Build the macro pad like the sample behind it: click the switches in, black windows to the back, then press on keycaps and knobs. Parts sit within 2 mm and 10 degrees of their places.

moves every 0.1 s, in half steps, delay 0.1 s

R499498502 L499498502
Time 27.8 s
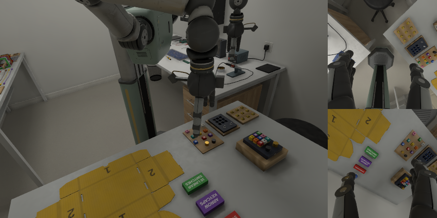C535 R522585362500600500533500594126t500425645i523574647m500574647r477574647e453494388 L581583480500600501467501406126t500576645i523426647m500426647r477426647e568488553

Li500498499r500498499
Li500490495r500490495
Li500486493r500486493
Li500481489r500481489
Li500485491r500485491
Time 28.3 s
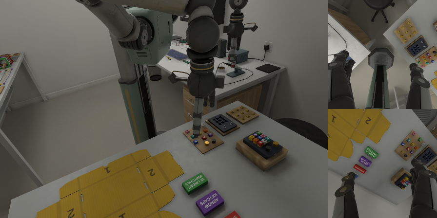C535 R522585361500600500533500594126t500425645i523574647m500574647r477574647e453494388 L581582480500600501467501406126t500576645i523415641m500426647r477415641e568488552

Li500488492r500488492
Li500491493r500491493
hold
hold
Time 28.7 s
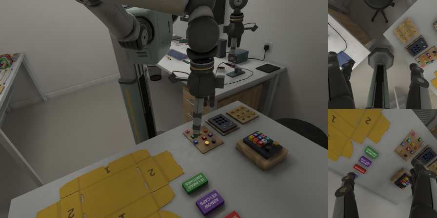C535 R522585361500600500533500594126t500425645i523574647m500574647r477574647e453494388 L581582480500600501467501406126t500576645i523399630m500426647r477399630e568488552

L499500502t500496500m500504500
L498500500t500495500m500505500
L498500500t500495500m500505500
Lt500496500m500504500
Lt500496500m500505500
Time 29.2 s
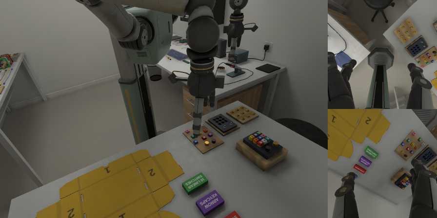C535 R522585361500600500533500594126t500425645i523574647m500574647r477574647e453494388 L581583480500600501467501406121t500570645i523398629m500432647r477398629e568488552

Lm500504500
Lt500497500m500504500
Lt500497500m500504500
Lm500504500
L497498505t500497500m500504500
Lt500497500m500504500
Lt500497500m500504500
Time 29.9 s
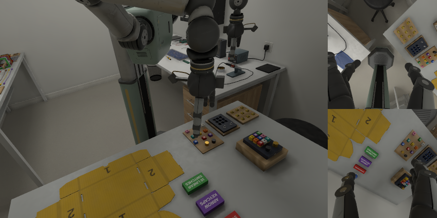C535 R522585361500600500533500594126t500425645i523574647m500574647r477574647e453494388 L581583480500600501467501406105t500564646i523398629m500441647r477398629e568488552

L499498504t500497500m500504500
Lt500497499m500504500
Lt500497499m500504500
Lt500497500m500504500
Lt500496500m500504500
Lt500496500m500504500 B500500495
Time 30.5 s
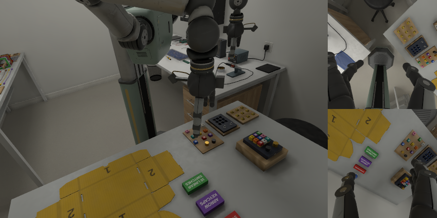C535 R522585361500600500533500594126t500425645i523574647m500574647r477574647e453494388 L581583481500600501467501406092t500558645i523398629m500449647r477398629e568488553

Lt500496500m500505500 B500499486
Lt500496500m500505500 B501497474
Lt500496500m500505500 B502496462
Lt500496500m500505498 B502496452
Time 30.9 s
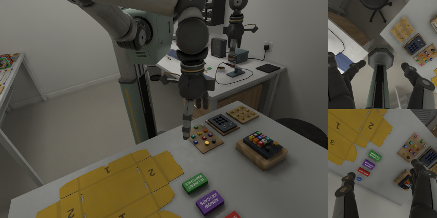C535 R510585357500600500540500592126t500425645i523574647m500574647r477574647e443494388 L578583472500600501460500408082t500554645i523398629m500454647r477398629e570488544

Lt500496500m500505496 B501495443
Lt500496500m500505494 B501494435
Lt500495500m500504493 B502493428
Lt500495500m500504493 B502493425
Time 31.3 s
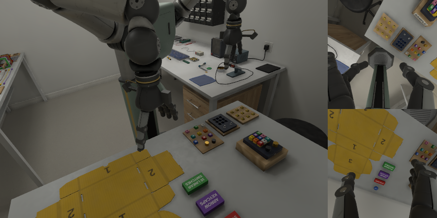C535 R478585349500600500557500582126t500425645i523574647m500574647r477574647e418494392 L566583449500600501443501418071t500550645i523398629m500461640r477398629e572488521

Lt500495499m500504493 B502493423
Lt500496497m500505493 B502493422
Lt500496497m500505495 B503493424
Lt500495494m500505497 B502493426
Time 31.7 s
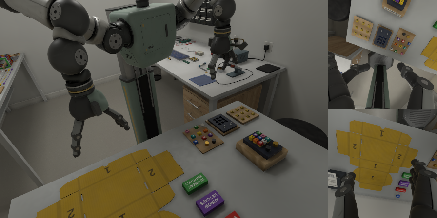C535 R438585348500600500574500567126t500425645i523574647m500574647r477574647e390494403 L546583424500600501426501433058t500544643i523398629m500468632r477398629e569488494

Lt500495494m500504499 B502494432
Lt500495492m500504500 B502494438
Lt500496492m500505499 B502495447
Lt500496493m500505500 B501496457
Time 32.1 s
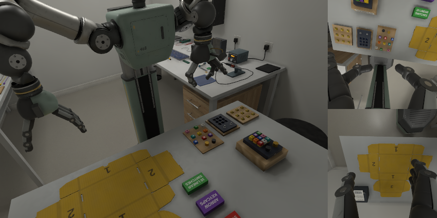C535 R405585353501600500585500552126t500425645i523574647m500574647r477574647e369494417 L526583408500600501414501448046t500536634i523398629m500473631r477398629e562488472

Lt500497495m500505500 B501497467
Lt500497497m500505500 B501498478
Lt500496499m500505500
Lm500505500
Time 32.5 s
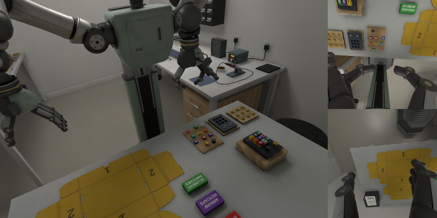C535 R394585357500600499589500546126t500425645i523574647m500574647r477574647e362494423 L519583403501600501411501454037t500533629i523398629m500478631r477398629e559488465

Lt500496500m500505500
Lt500494500m500505500
Lt500494500m500505500
Lt500494500m500505500
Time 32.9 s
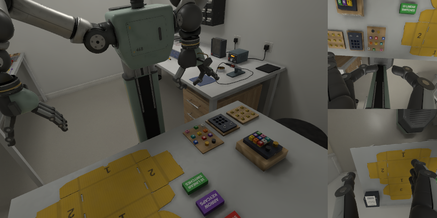C535 R395585357500600500589500546126t500425645i523574647m500574647r477574647e362494423 L519583403500600501411501454025t500527629i523398629m500485631r477398629e559488465

Lt500495500m500505500
Lt500495500m500504500
Lt500495500
Lt500495500
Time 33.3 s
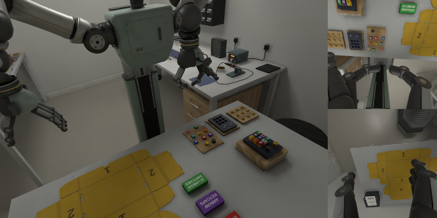C535 R395585357500600500589500546126t500425645i523574647m500574647r477574647e362494423 L519583403500600501411501454015t500522629i523398629m500489631r477398629e559488465

Lt500494500
Lt500494500
Lt500494499
Lt500495499
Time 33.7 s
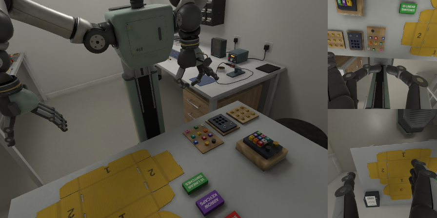C535 R395585357500600500589500546126t500425645i523574647m500574647r477574647e362494423 L519583403500600501411501454009t500516630i523398629m500490631r477398629e559488465

L505498505500498500500t500497498i500501501m500506497r500501501
L510500508500494500500t500499500i500499500m500500499r500499500
L515500509500490500500t500498500m500499500
L519500512500486500500
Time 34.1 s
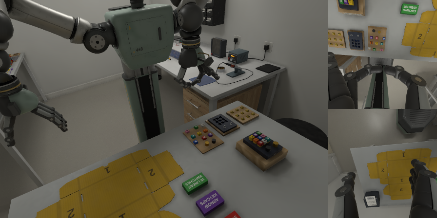C535 R394585357500600500589500546126t500425645i523574647m500574647r477574647e362494423 L520583404500600501413501452003t500513629i523397629m500492629r477397629e560488465

L526502512500482500500t500499500
L532506515498478500500m500499501
L535508518498476500500
L540508519500474500500
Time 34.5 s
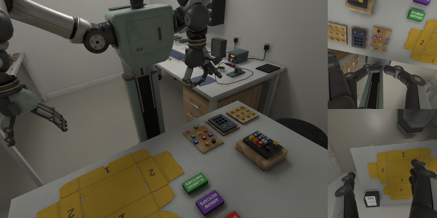C535 R394585357500600500589500546126t500425645i523574647m500574647r477574647e362494423 L526584406500600500420500439004t500512629i523398630m500490630r477398630e564489467

L542512520500470500500
L544514520500468500500
L548518521500466500500
L553522522500464500500
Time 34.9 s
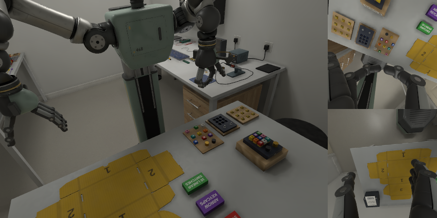C535 R395585357500600500589500546126t500425645i523574647m500574647r477574647e362494423 L535587409500600500436500423004t500512629i523398630m500490631r477398630e572492471

L553524524500464500500
L554526526500462500500
L556528525500462500500e532520523
L556532525500462500500e533520525
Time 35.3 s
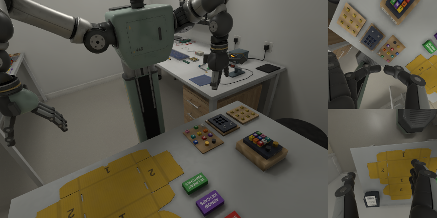C535 R395585357500600500589500546126t500425645i523574647m500574647r477574647e362494423 L547593414500600501460500408004t500512629i523398630m500490631r477398630e581497476

L556532525500460500500
L556534525500460500500
L556538525500462500500
L553536522500464500500
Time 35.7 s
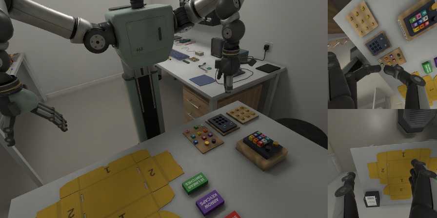C535 R395585357500600500589500546126t500425645i523574647m500574647r477574647e362494423 L559600419499600501488501401004t500512629i523398630m500490631r477398630e588502482

L551538522500464498500
L549536523500466498500
L549536523498466500500
L546536519498468500500
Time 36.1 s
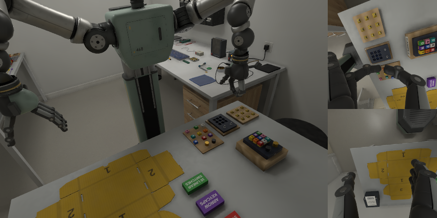C535 R395585357500600500589500546126t500425645i523574647m500574647r477574647e362494423 L570608423500600501515501401004t500512629i523398630m500490631r477398630e595508487

L542534518500472500500e514518513
L537530517500474500500
L532526515500476498500
L526524514500480498500
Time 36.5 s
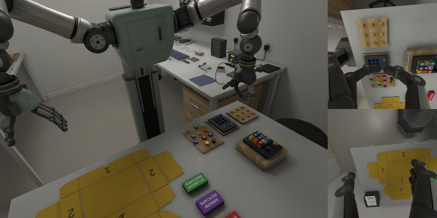C535 R395585357500600500589500546126t500425645i523574647m500574647r477574647e362494423 L579616427500600500537500407004t500512629i523398630m500490631r477398630e599514492

L524520513500484500500
L517514510500488500500
L512508505500492500500
L507504504e504512501
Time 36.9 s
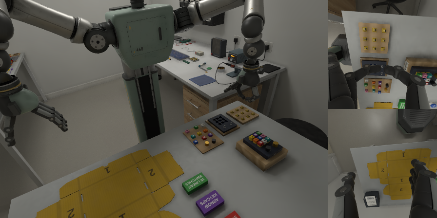C535 R395585357500600500589500546126t500425645i523574647m500574647r477574647e362494423 L583620428500600500546500411004t500512629i523398630m500490631r477398630e601516493

Le504512501
hold
hold
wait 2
L498498500
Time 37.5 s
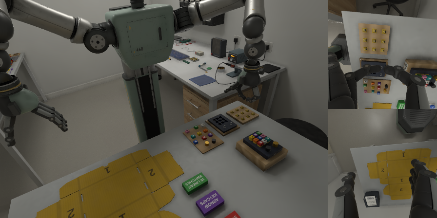C535 R395585357500600500589500546126t500425645i523574647m500574647r477574647e362494423 L584620428500600500546500411004t500512629i523398630m500490631r477398630e602518494

hold
hold
hold
L501504504
L501510504
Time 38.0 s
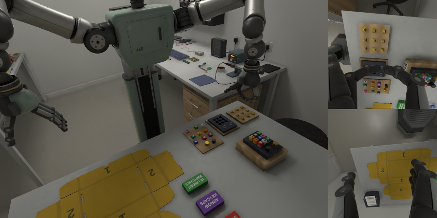C535 R395585357500600500589500546126t500425645i523574647m500574647r477574647e362494423 L583621428500600500546500411004t500512629i523398630m500490631r477398630e602518493

L503526503
L505546503
L503564503e510548489
L503572503e509556487
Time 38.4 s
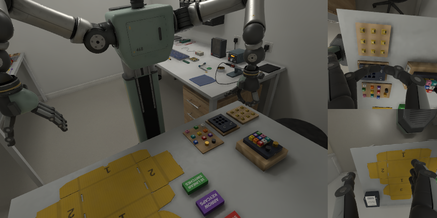C535 R395585357500600500589500546126t500425645i523574647m500574647r477574647e362494423 L584630428500600501546501411004t500512629i523398630m500490631r477398630e603524492

L503574503e504548484
L501570504
L499548502
L500520502
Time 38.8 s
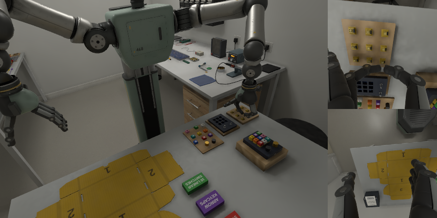C535 R395585357500600500589500546126t500425645i523574647m500574647r477574647e362494423 L584644429500600501546501411004t500512629i523398630m500490631r477398630e603533489

L500506502
hold
hold
hold
L500508502498498500500
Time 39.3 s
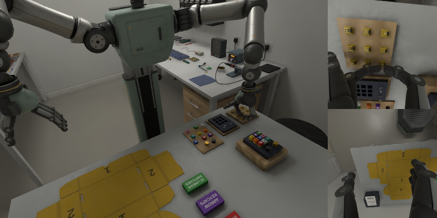C535 R395585357500600500589500546126t500425645i523574647m500574647r477574647e362494423 L584645429500600500546500411004t500512629i523398630m500490631r477398630e603533488

L501514504
L501512504
hold
hold
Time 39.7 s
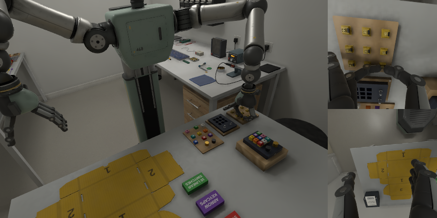C535 R395585357500600500589500546126t500425645i523574647m500574647r477574647e362494423 L584647429500600500547500412004t500512629i523398630m500490630r477398630e603535489

hold
Lt500499500m500502500
Lt500495500m500505500
hold
Lt500498500m500499500
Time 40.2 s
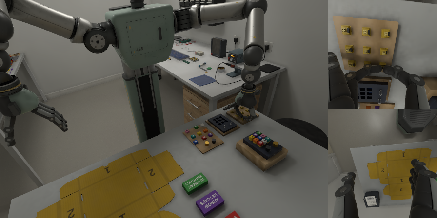C535 R395585357500600500589500546126t500425645i523574647m500574647r477574647e362494423 L584647429500600500547500412000t500510629i523398630m500492631r477398630e603535488

Lt500499498i500500499m500504497r500500499
Lt500498498i500502502m500506497r500502502
Li500503503m500506497r500503503
L500492502i500502502r500502502
